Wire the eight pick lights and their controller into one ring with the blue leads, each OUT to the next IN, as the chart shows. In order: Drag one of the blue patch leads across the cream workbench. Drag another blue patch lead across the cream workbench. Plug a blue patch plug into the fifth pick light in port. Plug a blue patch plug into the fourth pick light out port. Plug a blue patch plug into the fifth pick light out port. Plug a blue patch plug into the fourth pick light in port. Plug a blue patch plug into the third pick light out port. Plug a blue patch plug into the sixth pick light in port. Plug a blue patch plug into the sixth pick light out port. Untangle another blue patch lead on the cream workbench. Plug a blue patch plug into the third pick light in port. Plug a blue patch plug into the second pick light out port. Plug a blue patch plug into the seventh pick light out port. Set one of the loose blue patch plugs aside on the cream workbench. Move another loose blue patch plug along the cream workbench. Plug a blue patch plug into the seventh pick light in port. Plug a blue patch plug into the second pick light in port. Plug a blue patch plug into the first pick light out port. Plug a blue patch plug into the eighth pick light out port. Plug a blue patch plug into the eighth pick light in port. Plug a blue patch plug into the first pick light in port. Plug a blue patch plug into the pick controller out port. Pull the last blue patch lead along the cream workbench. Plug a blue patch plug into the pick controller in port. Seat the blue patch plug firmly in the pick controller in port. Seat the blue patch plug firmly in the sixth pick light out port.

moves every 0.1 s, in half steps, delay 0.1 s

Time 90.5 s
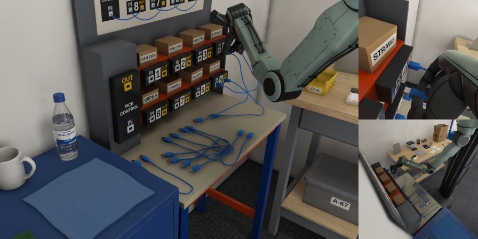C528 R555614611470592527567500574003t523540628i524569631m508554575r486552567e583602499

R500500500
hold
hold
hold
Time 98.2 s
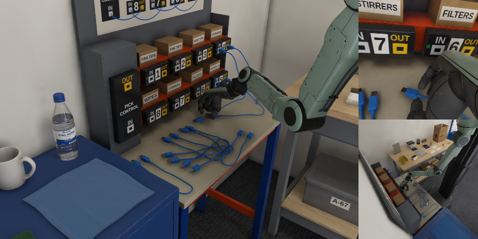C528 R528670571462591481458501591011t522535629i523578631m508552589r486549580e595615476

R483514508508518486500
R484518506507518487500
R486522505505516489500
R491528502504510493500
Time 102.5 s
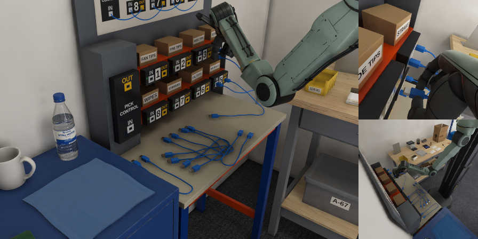C528 R543614596477595521568500574002t523540628i526570631m508554576r486552567e576603494

Rt501511495i501488493m500500499r500501499
Rt501509496i501490495
hold
Ri502490495
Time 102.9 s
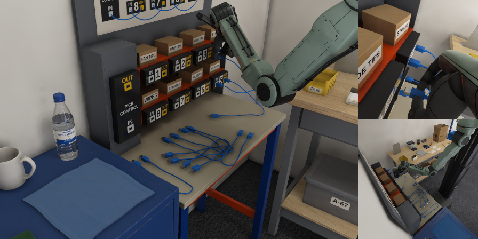C528 R543614596477595521567500574003t523540628i524570631m508554575r486552566e576603494

R500500500
hold
hold
R497498503502502499500
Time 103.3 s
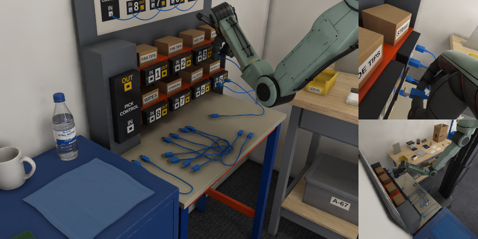C528 R543614596477595521567500574003t523540628i524570631m508554575r486552566e576603494

R495498505507504498500
R492498506507504498500
R490498506507502498500
R490498506507502498500
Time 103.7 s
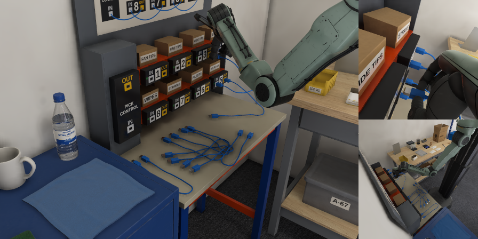C528 R541614597479594526569495572003t523540628i524570631m508554575r486552566e575603493

R492500506
R490500508
R490500508
R495500505
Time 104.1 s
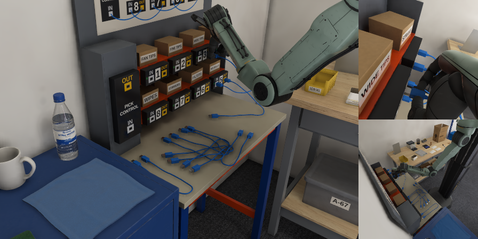C528 R540614599480594528570494571003t523540628i524570631m508554575r486552566e574602494

Rt501510496i502489494m500500501r500499501
Rt502512495i502487493
Rt502514494i503485492
Rt502516492i503484490
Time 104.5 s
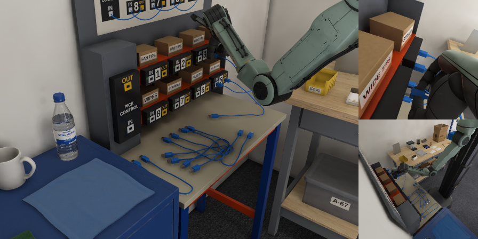C528 R539613599480594528570494571003t522540628i524570631m508554576r486552567e574602494

Rt503518491i504482489
Rt503519490i501480487
hold
Rt504517491i503482489
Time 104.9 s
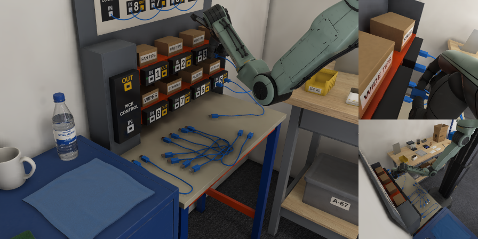C528 R539613599480594528570494572002t521540628i525570631m508554576r486552567e573602494

Rt504514493i503485491
Ri503486492m500500499
Rt503512495i502488493
Rt502512494i500487492
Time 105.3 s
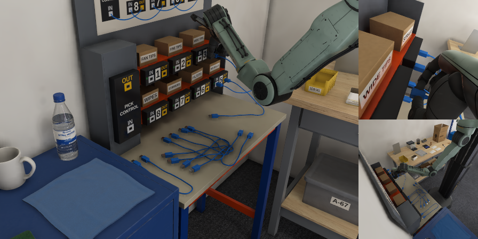C528 R539614599480594528570494572002t522540628i526570631m508554575r486552567e574602494

Rt503513494i502486492
Rt503513494i503487493
Rt503515493i503486492m500500501
Rt503516492i502484490
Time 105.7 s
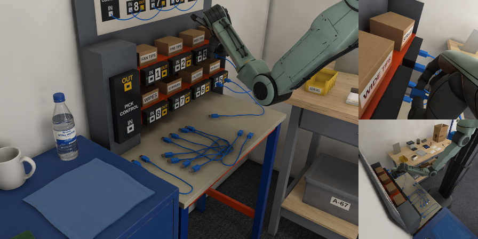C528 R539614599480594528570494572002t522540628i526570631m508554575r486552567e574602494

Rt503514493i501486491
Rt503510496i502490495m500500499r500501499
Rt503512495i503488494
Rt503514494i503487493
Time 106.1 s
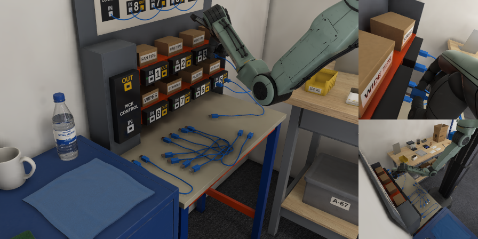C528 R539614599480594528570494572003t522540629i524570631m508554575r486552566e574602494

Rt503516492i503485491m500500501r500500501
Rt503517491i502483489
Rt503519490i502481488
R496500501
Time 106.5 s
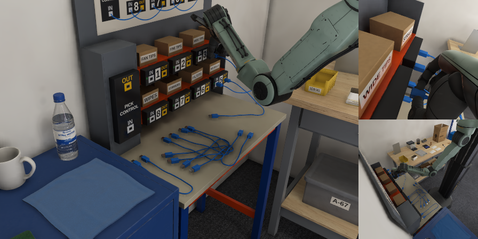C528 R539614599480594528570494571002t522540628i526570631m508554576r486552567e574602494

R493500504499500502500t504519490
R487500509499502504500
R483500510499502504500
R480498511499500504500
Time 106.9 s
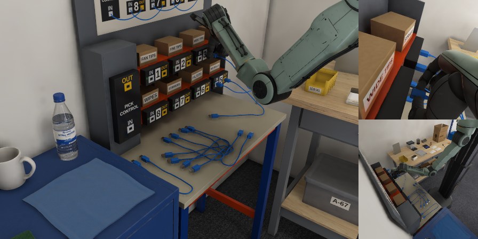C528 R538614600479594527571496571002t522540628i525570631m508554576r486552567e573601495

R478498513498500506500
R476498514498500506500
hold
Rt505519491
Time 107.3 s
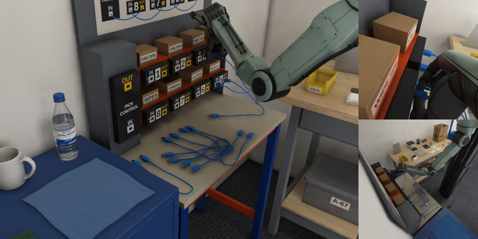C528 R536613601476593527571499570002t520541628i525570632m508554576r486552567e572600497

hold
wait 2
R491500502t503510496i501489495
R494500498t501500500i500499500
R496500499t500499500i500501500
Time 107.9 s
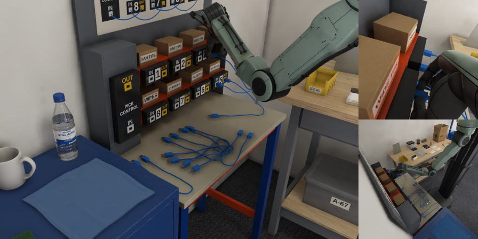C528 R536613601475593527571499570002t518541628i525570632m508554576r486552567e572600496

R497496497
R504476493t500498500i500500499
R508456484i500500499
R506456454t501495500i500503499m500500501r500500501
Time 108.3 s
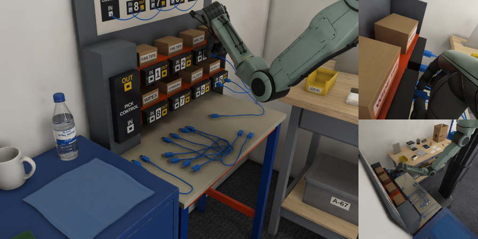C528 R537610600475593527571499571005t518540628i525573632m508554576r486552567e572600497

R501470426500498500500t502494501i499507499m500499506r500498505
R498496415500494500500t503496500i499506499m500499507r500499506
R498518421499486502500i499503499m500500507r500499506
R508542446499476504500m500500507r500499506
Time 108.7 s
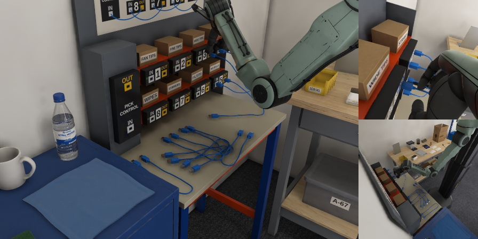C528 R537605584474593526568498573012t521534628i524579631m508553582r486551572e575606486

R519556474500468506500t501500500m500499506r500498505
R524562486500464508500m500499505r500498504
R524560486502462509500r500499503
R524560486502464507500
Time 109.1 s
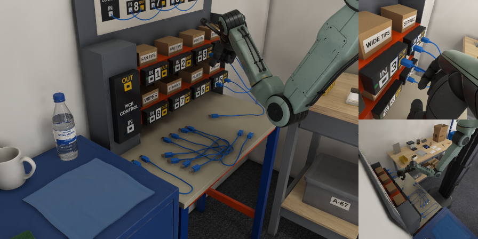C528 R540617578464591519548501588012t522534628i523579631m508553589r486549578e588614475

R523562485502464507500
R522562487502464509500
R524562488502464509500
R524562486502464509500
